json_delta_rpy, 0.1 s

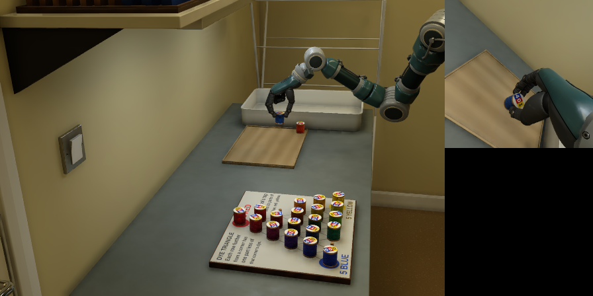R 230 -634 135, 3 -5 -100, 61 -79 5, 24, tips 15 27 124, 24 66 125, 6 67 125, -10 42 56, -22 41 51. Base. Camera 1589 511 708, -64 -68 -37, -72 69 -4

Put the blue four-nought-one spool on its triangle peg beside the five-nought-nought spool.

{"arm": {"position": {"x": 19.7, "y": 14.9, "z": 0.2}, "rotation": {"roll": 0.0, "pitch": -0.1, "yaw": 1.9}, "grip": 0.10}}
